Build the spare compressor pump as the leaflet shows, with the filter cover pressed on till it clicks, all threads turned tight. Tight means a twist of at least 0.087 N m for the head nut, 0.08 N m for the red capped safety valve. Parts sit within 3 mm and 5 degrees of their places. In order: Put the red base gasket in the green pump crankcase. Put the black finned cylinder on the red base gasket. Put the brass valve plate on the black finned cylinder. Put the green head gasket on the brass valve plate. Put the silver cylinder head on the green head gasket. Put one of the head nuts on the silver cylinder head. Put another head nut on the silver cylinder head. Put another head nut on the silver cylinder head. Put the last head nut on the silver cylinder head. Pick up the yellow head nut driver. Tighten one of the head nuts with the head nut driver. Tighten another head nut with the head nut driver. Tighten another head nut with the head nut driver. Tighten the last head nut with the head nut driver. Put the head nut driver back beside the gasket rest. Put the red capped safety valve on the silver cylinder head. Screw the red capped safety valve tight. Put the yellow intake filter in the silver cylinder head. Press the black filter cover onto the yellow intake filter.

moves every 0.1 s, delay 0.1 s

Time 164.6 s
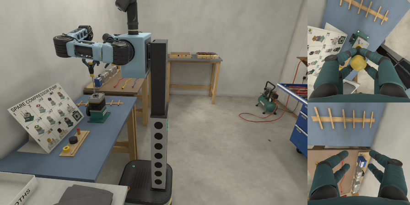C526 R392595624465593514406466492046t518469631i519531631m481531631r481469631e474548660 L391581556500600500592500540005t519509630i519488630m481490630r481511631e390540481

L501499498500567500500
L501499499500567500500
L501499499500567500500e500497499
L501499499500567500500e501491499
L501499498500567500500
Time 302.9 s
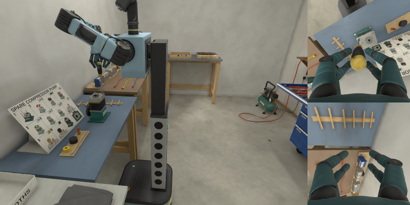C526 R392595624465593514406466492046t518469631i519531631m481531631r481469631e474547660 L406581555500600500449500414029t518522631i519477631m481477631r481523631e400512480

hold
Lt500494500i500505500m500504500r500495500
hold
Lt500494500i500505500m500504500r500495500
Lt500494500i500505500m500504500r500495500
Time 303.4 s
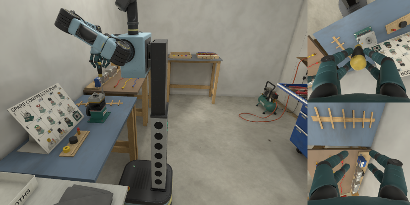C526 R392595624465593514406466492046t518469631i519531631m481531631r481469631e474547660 L406581555500600500449500414022t518518631i519480631m481479631r481520631e400512480

Lt500494500i500505500m500504500r500495500
Lt500495499i500505500m500504500r500495500
Lt500499499i500505500m500499500r500495500
Lt500498499i500501500m500501500r500498500
Lt500495498i500504498m500506498r500496498
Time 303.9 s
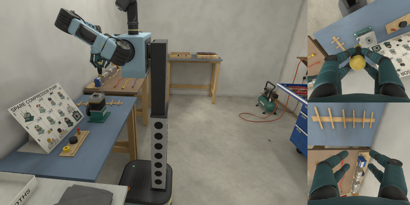C526 R392595624465593514406466492046t518469631i519531631m481531631r481469631e474547660 L406581555500600500449500414010t518513631i519486631m481482631r481512631e400512480

Lt500492497i500508496m500511496r500492496
Lr500493497
Lt500494498m500508497r500496498
Li500506498r500497499
hold
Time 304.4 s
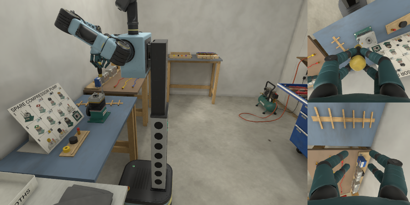C526 R392595624465593514406466492046t518469631i519531631m481531631r481469631e474547660 L406582555500600500449500414006t519510630i519488630m481485630r481509629e400512480

hold
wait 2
L501499499500507500500
L501499499500516500500
L501499499501528500500
L501499498501539500500
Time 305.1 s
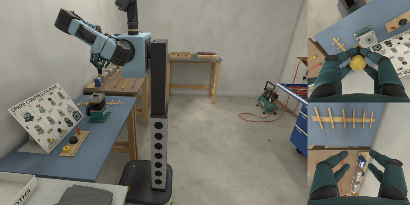C526 R392595624465593514406466492046t518469631i519531631m481531631r481469631e474547660 L406581555500600500442500418005t519510631i519488630m481485630r481509629e399513480

L501500498500552500500t499494498i500507497m500508497r500495498
L501499499500562500500t499493498i500508497m500509497r500494498
L502499499500568500500t499492497i500510496m500511496r500493497
L502500499500570500500
L501500499500571500500t499493497
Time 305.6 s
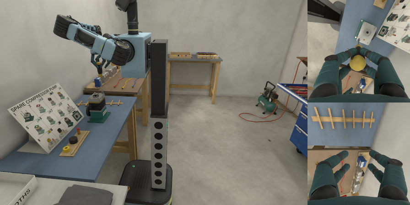C526 R392595623465593514406466492046t518469631i519531631m481531631r481469631e474547660 L406581555500600500401500485005t519510631i519489630m481486630r481508629e396519479

L501499499500571500500
L501499498501571500500e495513500
L501499498501571500500
L502499498501571500500
L502499499500571500500
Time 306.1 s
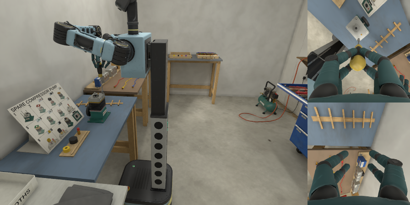C526 R392595624465593514406466492046t518469631i519531631m481531631r481469631e474547660 L406581555501600500442500582004t519509631i519489630m481486630r481508629e393526479

L501499499500571500500
L501499499500571500500
L501499499501571500500
L501499498501571500500
L501500498501571500500
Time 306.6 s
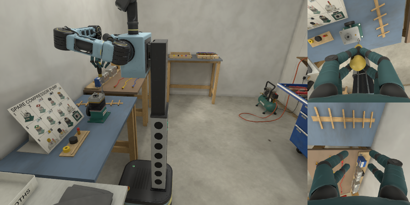C526 R392595624465593514406466492046t518469631i519531631m481531631r481469631e474547660 L406581555500600500547500588004t519509631i519489630m481486630r481508629e392532480

L501499498500571500500
L502500499500572500500
L501499499500572500500
L501499499501571500500
L501499498500571500500
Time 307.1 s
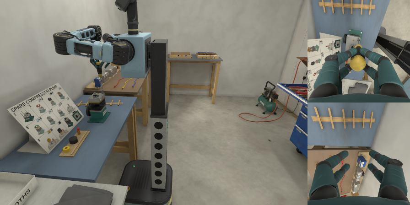C526 R392595624465593514406466492046t518469631i519531631m481531631r481469631e474547660 L406581555501600500600499497004t519509631i519489630m481486630r481508629e391537481

L501499498500571500500
L501499499500571500500
L501499499501571500500
L501499499501567500500i501509497m501511496r501494498
L501499498500547500500
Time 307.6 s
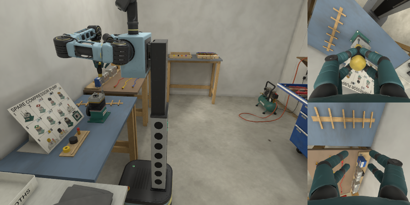C526 R392595624465593514406466492046t518469631i519531631m481531631r481469631e474547660 L406581555501600500542500409004t519509631i519489630m481486630r481508629e390541481

hold
hold
Lt499495498i501505498m501506498r501498499
Li501505498m501506498r501498499
Lt499496498i501504498m501505498r501498499
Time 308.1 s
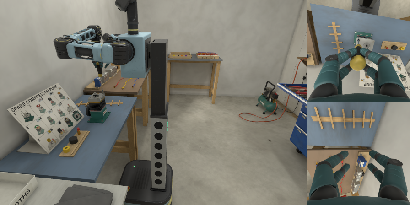C526 R392595624465593514406466492046t518469631i519531631m481531631r481469631e474547660 L406581555501600499502499400005t519510631i519489630m481486630r481509630e390542482

L501500499t500499499i500501499m500502499r500499499
Lt500501500i500499500m500499500r500501500
Lt500503500i500497500m500497500r500503500
Lt500505500i500495500m500495500r500505500
Lt500512500i500489500m500489500r500512501
Li500490500m500491500r500512501
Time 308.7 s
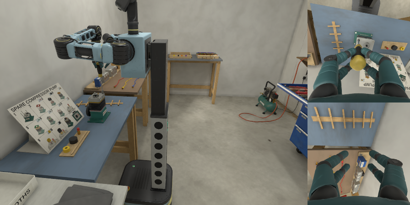C526 R392595624465593514406466492046t518469631i519531631m481531631r481469631e474547660 L406581555501600499502499400011t519513631i519486630m481483631r481512630e390542482

Lt500506500i500494501m500497500r500508501
hold
L501502499
L501505499501499500500
L501508498501493500500
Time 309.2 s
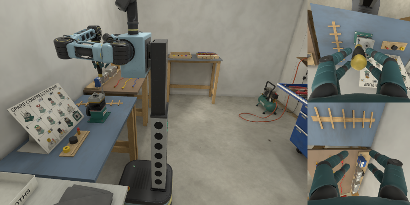C526 R392595624465593514406466492046t518469631i519531631m481531631r481469631e474547660 L406582555501600499502499400030t519523631i519477631m481476631r481522631e390542482

L501509498500484501500
L501509498500472501500
L501508499500461500500e500497498
L501505499500448500500
L501502499500438500500
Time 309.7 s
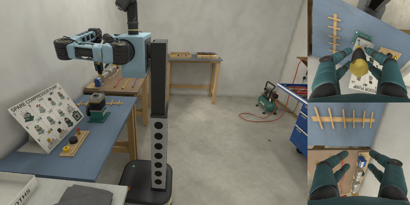C526 R392595624465593514406466492046t518469631i519531631m481531631r481469631e474547660 L406586555500600500532500405030t519523631i519477631m481477631r481522631e390543481

L501500499500432500500
L501500498500430500500
L501499498500429500500
L502499498500429500500
L502500499500429500500
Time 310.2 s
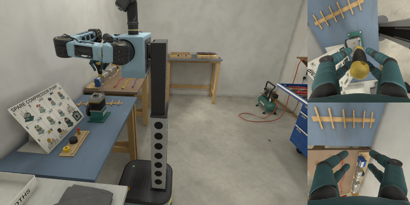C526 R392595624465593514406466492046t518469631i519531631m481531631r481469631e474547660 L406586555501600500598499479030t519523631i519477631m481477631r481522631e390540481

L501500499500429500500
L501500499500429500500
L501499499500429500500
L501499498500429500500
L501499498499429500500
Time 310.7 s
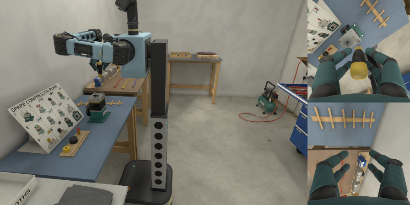C526 R392595624465593514406466492046t518469631i519531631m481531631r481469631e474547660 L406586555501600500563499578030t519523631i519477631m481477631r481522631e391537480

L501500499499429500500
L501500499499429500500
L501499499500429501500
L501499498500429501500
L501498498500429500500e504485500
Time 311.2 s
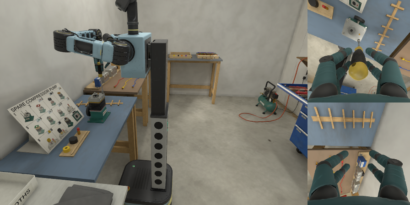C526 R392595624465593514406466492046t518469631i519531631m481531631r481469631e474547660 L406587555501600500458500591030t519523631i519477631m481477631r481522631e391533480

L501497498500429500500
L501493499500429500500
L501491499500429500500
L501490499500429500500
L501490499500429500500
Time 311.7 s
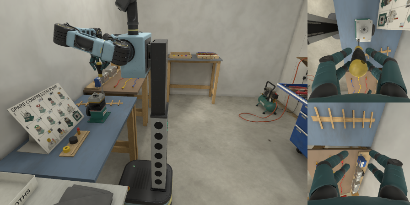C526 R392595624465593514406466492046t518469631i519531631m481531631r481469631e474548660 L406585555500600500400500503030t519523631i519477631m481477631r481522631e393526479

L501492499500429500500
L501494498500433500500
L501496499500454499500
L501498498500477499500
hold
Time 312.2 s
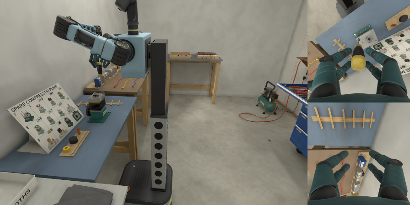C526 R392595624465593514406466492046t518469631i519531631m481531631r481469631e474548660 L406581555500600500445500417030t519523631i519477631m481477631r481522631e396519479

hold
L501500499
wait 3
L501500499
hold
hold
Lt499496500i500505500m500504500r500496500
hold
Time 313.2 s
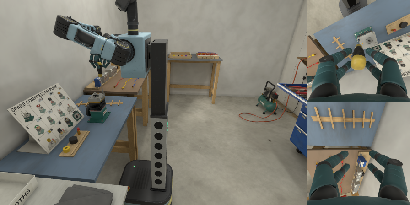C526 R392595624465593514406466492046t518469631i519531631m481531631r481469631e474548660 L406582555501600500450500414030t519523631i519477631m481477631r481522631e396519479

Lt500496500i500505500r500496500
Lt500496500i500505500m500504500r500496500
Lt500496500i500505500r500496500
Lt500496500i500505500m500504500r500496500
Lt500496500i500505499m500504500r500496500
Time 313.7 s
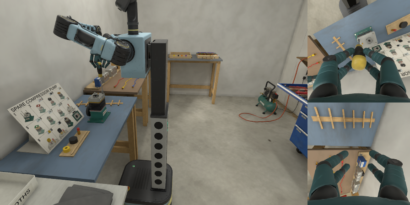C526 R392595624465593514406466492046t518469631i519531631m481531631r481469631e474548660 L406582555501600500450500414016t518517631i519484631m481482631r481517631e396519479

Lt500501500i500500499r500498500
Lt500501500m500504500r500501500
Lt500496499i500506498m500503499r500496499
Lt500492498i500511497m500508497r500490497
Li500511497r500489496
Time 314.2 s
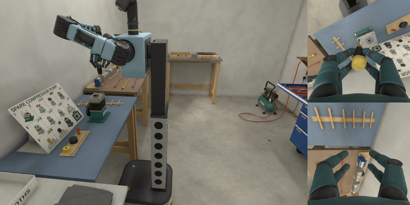C526 R392595624465593514406466492046t518469631i519531631m481531631r481469631e474548660 L406582555501600500450500414014t518515631i519485631m481486631r481516631e396519479

Lt500495498m500508497
Lr500492497
hold
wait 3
L501499499500503501500
L501499499500510501500
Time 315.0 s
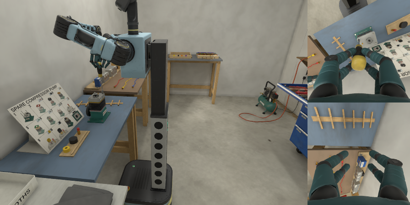C526 R392595624465593514406466492046t518469631i519531631m481531631r481469631e474548660 L406582555501600500450500414010t519513631i519487631m481487630r481513631e396519479

L501499499500520500500
L501499499500531500500
L501500498500543500500
L501500498501554500500t500494498i500511495m500509496r500490496
L502499499501562500500t500493498i500513495m500510496r500489496
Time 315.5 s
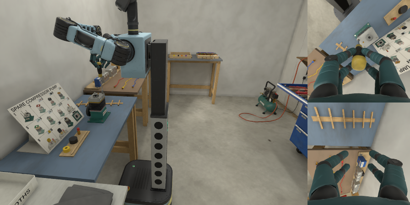C526 R392595624465593514406466492046t518469631i519531631m481531631r481469631e474548660 L406582555501600500423500437010t519513631i519487631m481487630r481513631e395521480

L501499499500565500500t500493497r500488495
L501499499500566501500t499492497i500514495m500511496
L501499499500566500500r500488495
L502499499501567500500
L502499498501567500500
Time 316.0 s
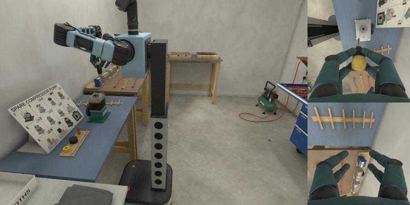C526 R392595624465593514406466492046t518469631i519531631m481531631r481469631e474548660 L406582555500600500405501530009t519513630i519488631m481487630r481513630e393527480

L501499498501566500500
L501500498500566500500
L501499499500566501500
L501499499501567500500
L501499499501567500500
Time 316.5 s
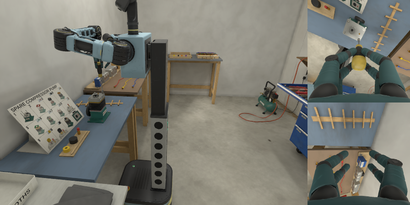C526 R392595623465593514406466492046t518469631i519531631m481531631r481469631e474548660 L406582555501600500477501597009t519513630i519488631m481487630r481513630e391533480

L501499499501566500500
L501499498500566500500
L501499498500566500500
L501499499501567500500
L502499499501567500500
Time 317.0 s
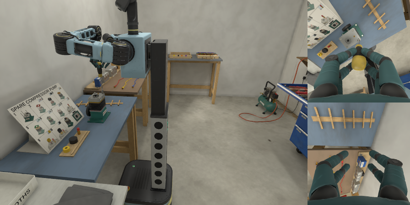C526 R392595623465593514406466492046t518469631i519531631m481531631r481469631e474548660 L406582555501600500565500576009t519513630i519488631m481487630r481513630e391537481

L502499499501566500500
L501499498500566500500
L501500498500566500500
L501500499500567500500e500499500
L501499499501567500500e501492499
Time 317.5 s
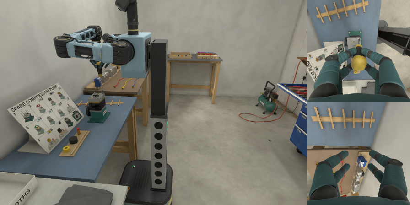C526 R392595624465593514406466492046t518469631i519531631m481531631r481469631e474548660 L406582555500600500596500473009t519513630i519488631m481487630r481513630e390541482

L501499499500566500500
L501499498500566500500
L501499498500566500500
L501499498500554500500i500514494
L501499499500532500500
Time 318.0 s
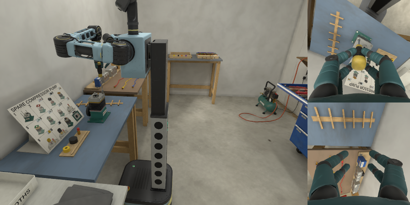C526 R392595624465593514406466492046t518469631i519531631m481531631r481469631e474548660 L406582555500600500526500403009t519513630i519488631m481487630r481513630e390540481

L501499499500513500500
Lt500494498i501512495m501508497r501490497
Lt500496499i501510496m501506498r501492498
hold
Lr501492497
Lt499495498
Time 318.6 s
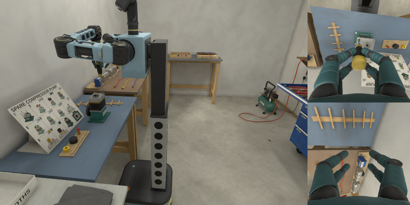C526 R392595624465593514406466492046t518469631i519531631m481531631r481469631e474548660 L406582555501600500498500400009t519513631i519488631m481487630r481513631e390541482

Li501509496m501506498
Lt500498499i500504498m500503499r500497499
Lt500501500i500499500m500499500r500501500
Lt500503500i500498500m500497500r500503500
Lt500505500i500496500m500495500r500504500
L501500499t500509500i500491500m500491500r500509500
Lt500507500i500490499r500509499
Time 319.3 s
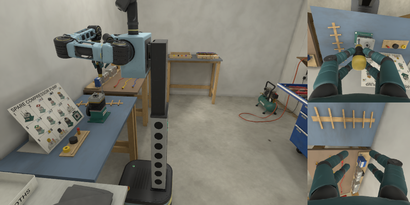C526 R392595624465593514406466492046t518469631i519531631m481531631r481469631e474548660 L406581555501600500498500400017t519518631i519484631m481483631r481517631e390541482

Lt500504500i500494500m500496500r500505500
Li500498500r500501500
L501502498
L502504498
L501507498500495500500
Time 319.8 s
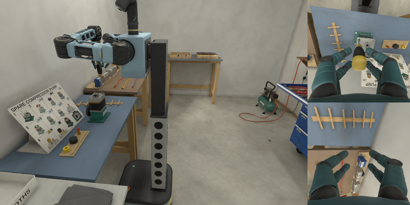C526 R392595624465593514406466492046t518469631i519531631m481531631r481469631e474548660 L406582555501600500498500400030t519523631i519477631m481478631r481523631e390541482

L501509499500488500500
L501510499500477500500
L501509499500467500500
L501506498500455500500
L501503498500444501500
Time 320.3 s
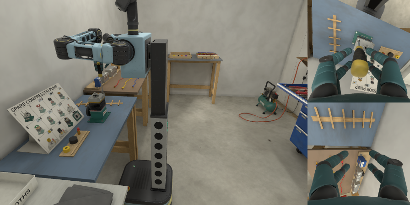C526 R392595624465593514406466492046t518469631i519531631m481531631r481469631e474548660 L406586555501600500529499404030t519523631i519477631m481478631r481523631e390542481

L502500498500437501500
L502499499500434500500
L501499499500434500500
L501500499500434500500e501491499
L501500499500434500500
